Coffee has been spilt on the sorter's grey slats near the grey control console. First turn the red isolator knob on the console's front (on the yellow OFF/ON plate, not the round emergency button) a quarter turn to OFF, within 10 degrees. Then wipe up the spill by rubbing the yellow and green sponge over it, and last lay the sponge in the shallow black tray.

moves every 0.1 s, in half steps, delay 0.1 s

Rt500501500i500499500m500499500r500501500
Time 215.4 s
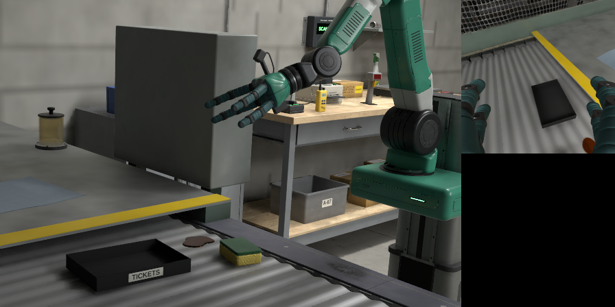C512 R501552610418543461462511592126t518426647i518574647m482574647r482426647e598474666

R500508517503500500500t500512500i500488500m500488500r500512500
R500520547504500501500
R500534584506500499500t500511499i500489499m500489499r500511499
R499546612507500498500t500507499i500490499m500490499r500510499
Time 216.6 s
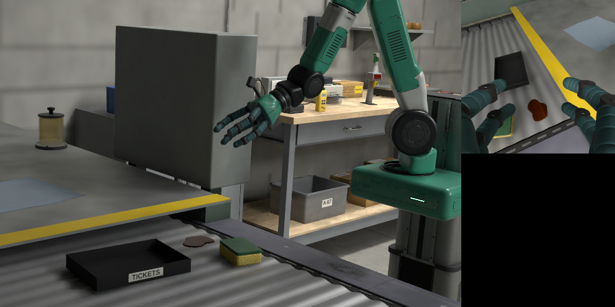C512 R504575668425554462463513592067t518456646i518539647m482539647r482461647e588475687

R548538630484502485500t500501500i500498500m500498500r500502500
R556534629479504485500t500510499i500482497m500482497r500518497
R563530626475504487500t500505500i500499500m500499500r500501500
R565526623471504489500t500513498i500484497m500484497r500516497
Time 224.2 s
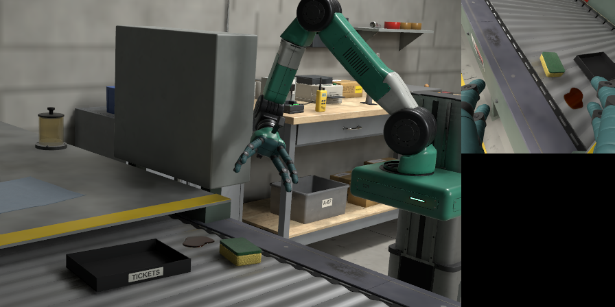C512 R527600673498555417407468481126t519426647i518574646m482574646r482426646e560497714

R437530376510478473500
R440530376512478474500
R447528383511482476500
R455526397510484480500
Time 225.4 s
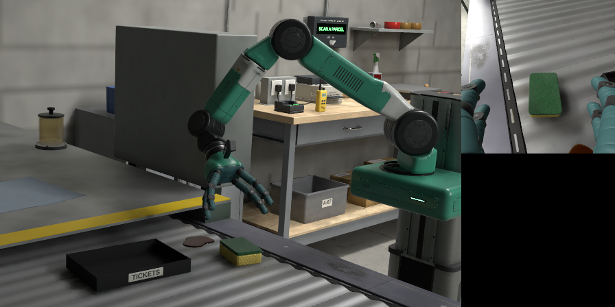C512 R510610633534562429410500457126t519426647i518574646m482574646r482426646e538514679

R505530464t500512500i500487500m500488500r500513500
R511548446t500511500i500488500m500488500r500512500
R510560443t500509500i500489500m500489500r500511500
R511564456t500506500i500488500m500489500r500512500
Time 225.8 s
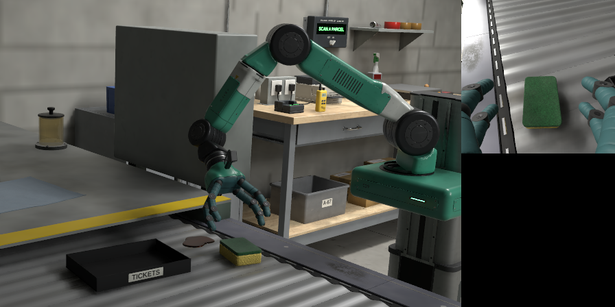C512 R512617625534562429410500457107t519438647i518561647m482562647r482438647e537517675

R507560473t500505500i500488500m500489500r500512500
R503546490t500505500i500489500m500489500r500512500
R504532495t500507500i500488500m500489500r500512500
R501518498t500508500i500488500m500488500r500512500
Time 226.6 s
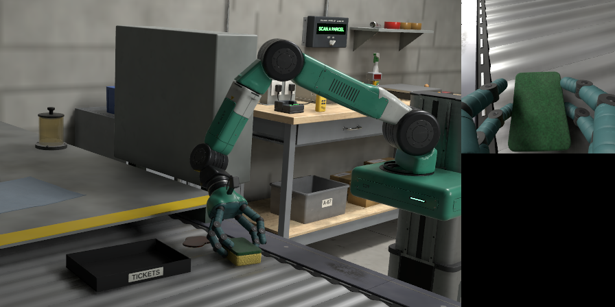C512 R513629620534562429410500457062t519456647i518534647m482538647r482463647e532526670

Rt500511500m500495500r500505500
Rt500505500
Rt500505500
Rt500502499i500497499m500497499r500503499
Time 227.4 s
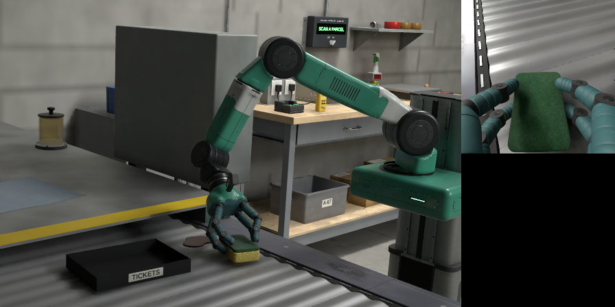C512 R511626622528562427407500464034t518473645i518524645m482532646r482468646e534523673

R460454547500558500500t500496502i500507502m500498501r500501501
R457468551500562500500t500489503m500504502
R456484549500564500500m500507502r500493502
R454496548500564500500m500502500r500498500
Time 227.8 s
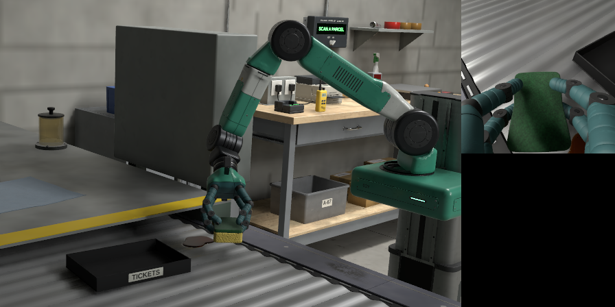C512 R503619630502562422400500498038t518472646i518526646m482533647r482467647e538515679

R454500548500564500500m500499500r500501500
R456504549500562500500m500497499
R458508546500560500500m500496499r500504499
R462512541502556501500m500495499r500505499
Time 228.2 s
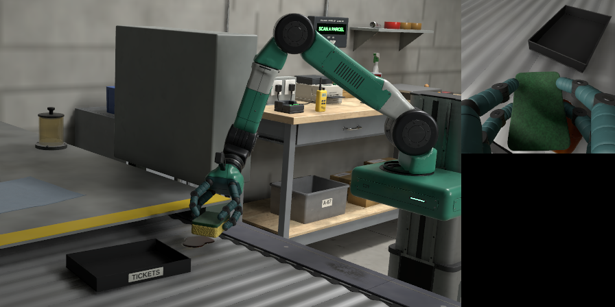C512 R494619639469562428408501539045t518469647i518530647m482535647r482464648e541511684

R466514532502546501500m500494499r500506499
R475514524500536500500m500494499r500507499
R482512517500524500500m500493499r500507499
R491506508m500493499r500508499
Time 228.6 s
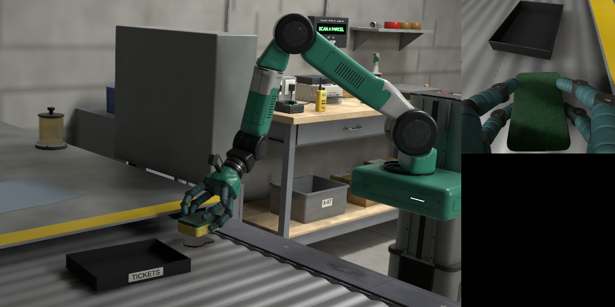C512 R487622646449562440424501565045t518469647i518530647m482534647r482466647e541511683

Rm500492499
R500500500500502500500r500507499
R500500500m500492499r500507499
hold
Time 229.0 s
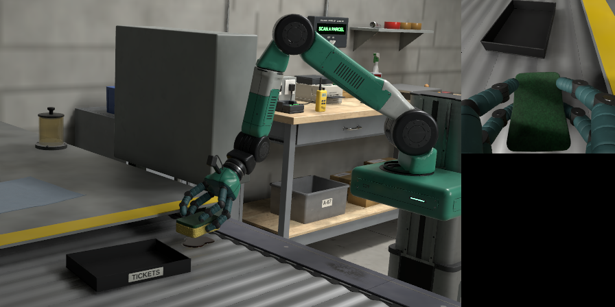C512 R486623646448562441425500567045t518469647i518530647m482532647r482467647e540511683

Rr500508498
Rm500493499
R500510500
R500538500m500493499
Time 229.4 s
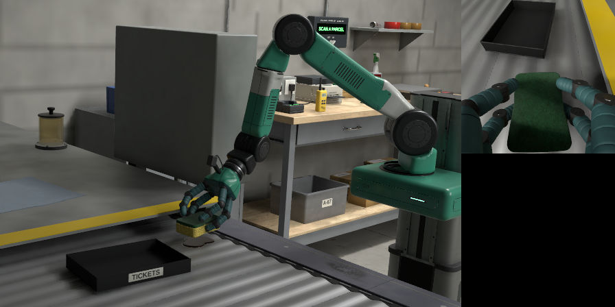C512 R486622646448562442426500567045t518469647i518530647m482532647r482469646e540511683

R500554500
R498538499m500493499
R498512496
R498498486500502500500
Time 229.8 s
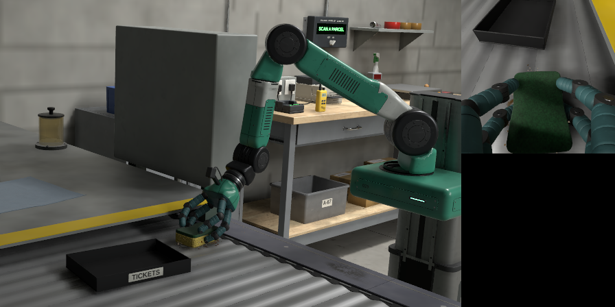C512 R486630646448562441425500567045t518469647i518530647m482531647r482469646e536517683

R493500472500504500500r500506500
R488500459500506500500
R489500447500508500500
R499500434500514500500
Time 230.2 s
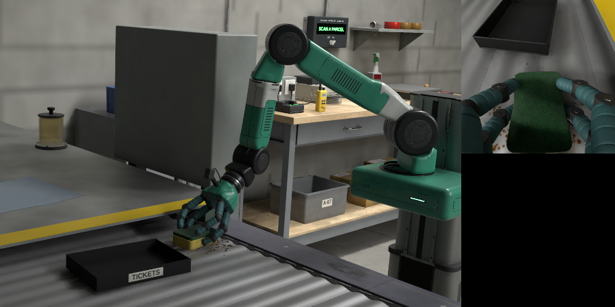C512 R484629639446562443428500569045t518469647i518530647m482531647r482469647e537517676

R514500428500520500500
R538500436500526500500
R557500460500530500500
R570500497500534500500
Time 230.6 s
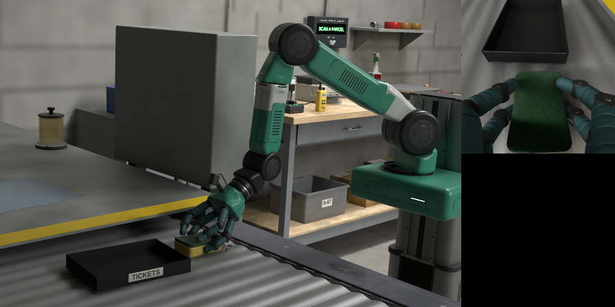C512 R489629628439562451438501578045t518469647i518530647m482531647r482469647e539516664

R569500528502534501500
R563500549502534501500
R552502558500534500500m500493498
R535502563500536500500
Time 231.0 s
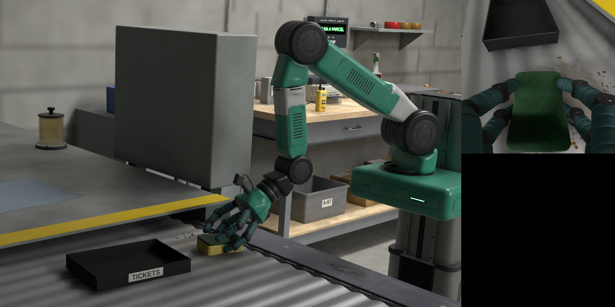C512 R501629634429562466457500590045t518469647i518530647m482531647r482469647e543515655

R517502565500538500500r500506498
R500500564500540500500m500494499
R485500564500540500500
R472500564500542500500
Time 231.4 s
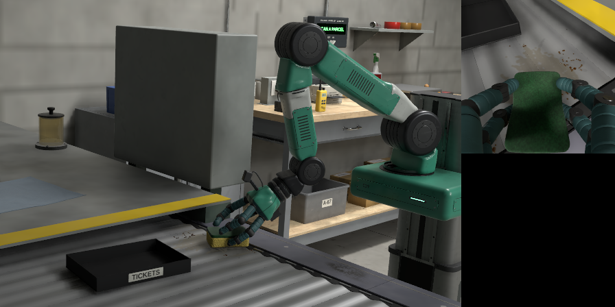C512 R504629648423562485481500598045t518469647i518530647m482530646r482469646e543516654

R464500563500542500500m500495499
R454500558502542501500
R445500547502538501500m500495500r500506499
R437500525500534500500
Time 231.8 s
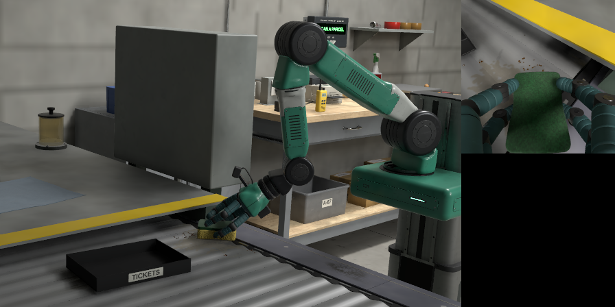C512 R495629661422562509511500599045t518469647i518530647m482530646r482469646e542515655

R431500499501526498500m500495500
R431500472500516500500
R437500454m500494499
R439500448500500500500
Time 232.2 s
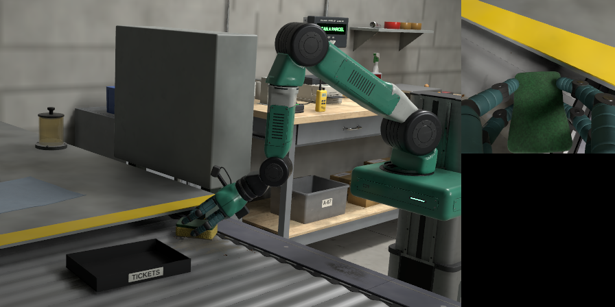C512 R482629658424562518524500597045t518469647i518530647m482532647r482469646e543516652

R441500446500496500500r500506500
R442502444500490500500
R453500443500482500500
R472500437500472500500
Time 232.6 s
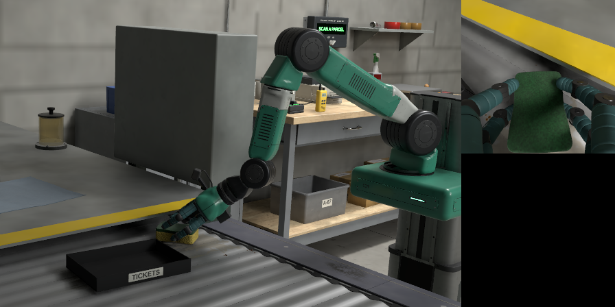C512 R472630648423562516520500598045t518469647i518530647m482532647r482469647e543519649

R501500441500466500500
R534500458500462500500m500493498
R553500469500462500500
R553500465500462500500r500506499
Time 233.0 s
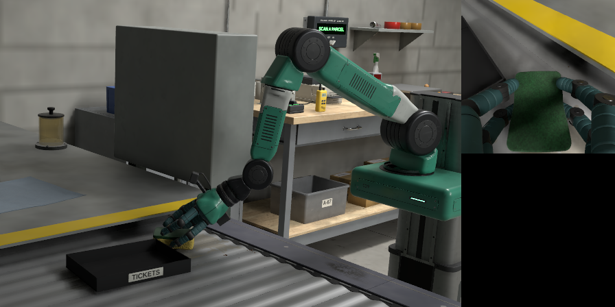C512 R475629637422562496495499600045t518469647i518530647m482531646r482469647e543518648

R545500453500464500500
R533502452498470499500
R523502465498476499500r500506498
R510500483
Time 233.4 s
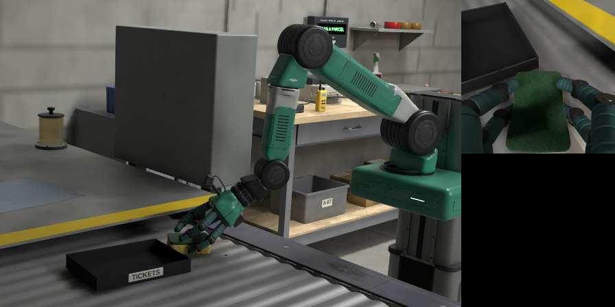C512 R482629629424562481476500597045t518469647i518530647m482531646r482469647e544517648

R504500495
hold
Rm500495499r500505499
hold
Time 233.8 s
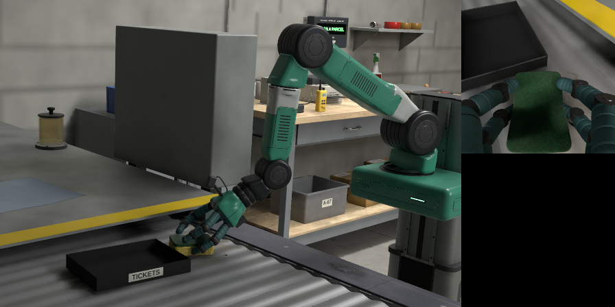C512 R483629628425562478472500596045t518469647i518530647m482531646r482469646e544516648

R498482499
R498460499
R494426495m500494500
R490404490
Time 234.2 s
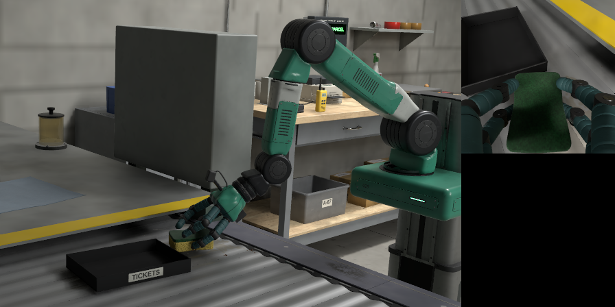C512 R483625628425562478472500596045t518469647i518530647m482531646r482469646e546513649

R477392478499500502500
R465400464
R445428447500498503500
R430458430
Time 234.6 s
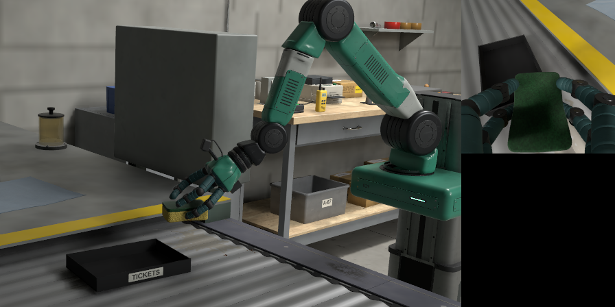C512 R478605623424562478472500596045t518469647i518530647m482531647r482469646e556501652

R421486422500498503500r500505500
R418498416m500493498
R422516420498498503500
R428534426
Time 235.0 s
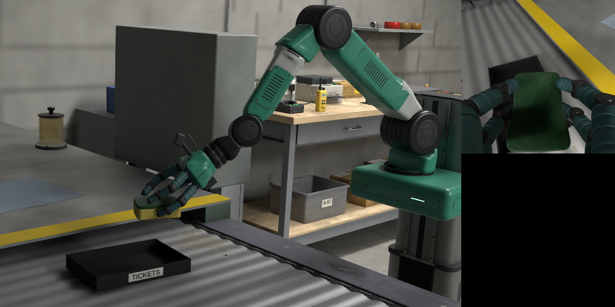C512 R461603606424560477471500596045t518469647i518530647m482530647r482468647e552508645

R441566442r500507499
R458590459
R477596478500500503500m500495499
R488588489r500508498
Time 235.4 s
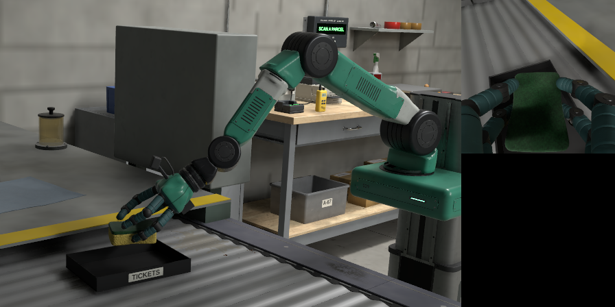C512 R452618596424560476470500596045t518469647i518530647m482530646r482468647e544525638

R495564496
R498548499m500495499
R498526499
R500512500
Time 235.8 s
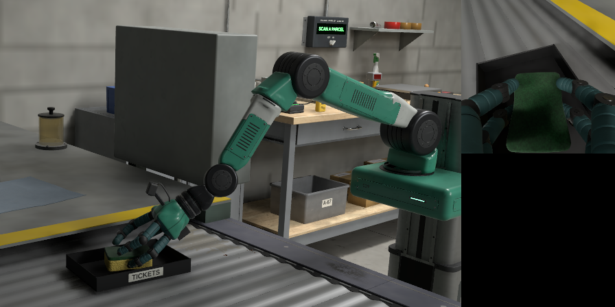C512 R451627596423559476470500596045t518469647i518530647m482531646r482469646e542532636

hold
hold
hold
Rt500490500i500510500m500505500r500496500
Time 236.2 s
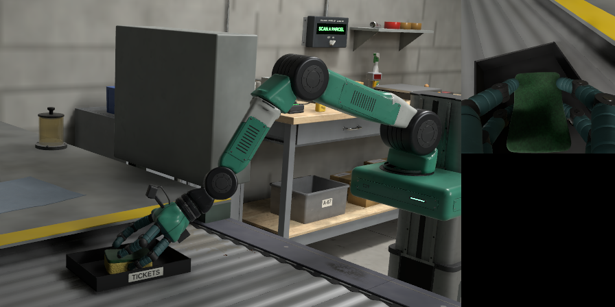C512 R451628596423559476470500596045t518469647i518530647m482531646r482469646e541533636

Rt500485500i500516500m500513500r500488500
Ri500514500m500515500r500486500
Rm500513500r500488500
Rm500506500r500493500
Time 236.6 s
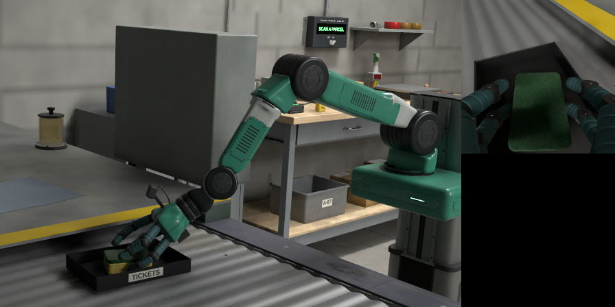C512 R451628596423559476470500596073t519455647i518544647m482544647r482458647e541533636

Rm500501500r500498500
R500494500
R502474501
R506450502m500499500
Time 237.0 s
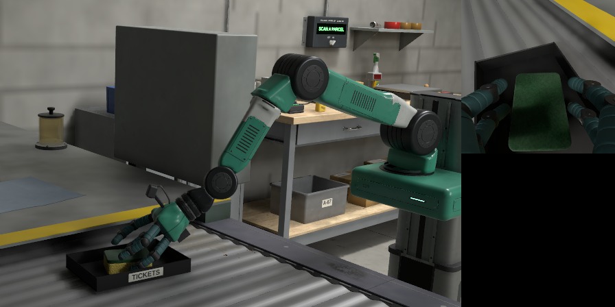C512 R451626596423559476470500595075t519454647i518546647m482547647r482454647e542532636

R514428505
R527420510
R544422518
R561432525
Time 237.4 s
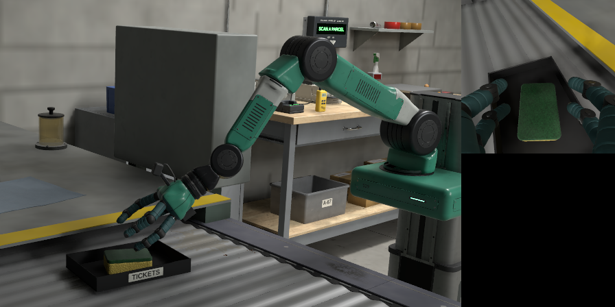C512 R455614597423559476470500595075t519454647i518546647m482547647r482454647e546523638

R571442528
R571452528
R561462525
R544474518
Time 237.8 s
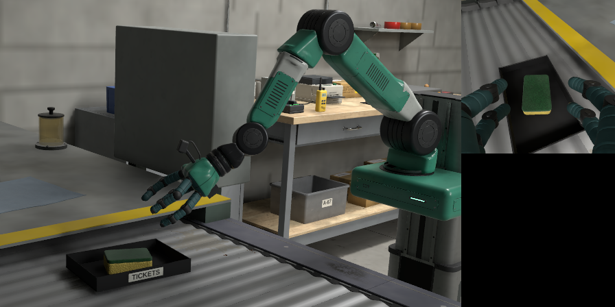C512 R468603603423559476470500595075t519454647i518546647m482546647r482454647e555508642

R521488508
hold
hold
hold
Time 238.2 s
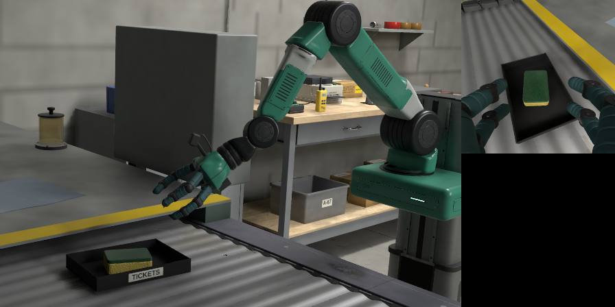C512 R472601604423559476470500596075t519454647i518546647m482546647r482454647e558503643

hold
hold
hold
hold
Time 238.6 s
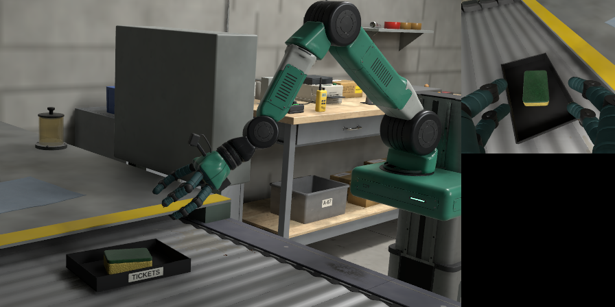C512 R472601604423559476470500596075t519454647i518546647m482546647r482454647e558503643

hold
hold
hold
hold
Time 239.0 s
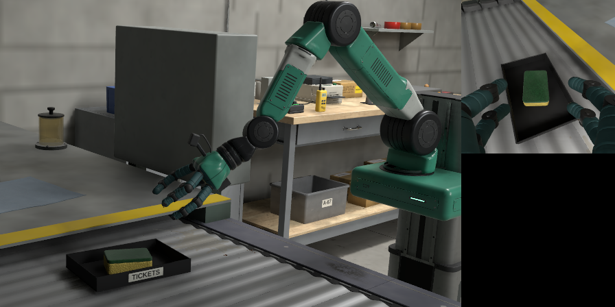C512 R472601604423559476470500596075t519454647i518546647m482546647r482454647e558503643

hold
hold
hold
hold
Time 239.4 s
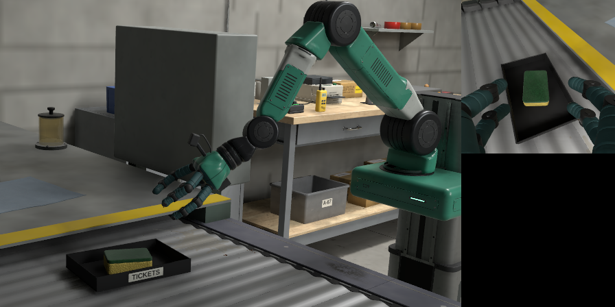C512 R472601604423559476470500596075t519454647i518546647m482546647r482454647e558503643

done
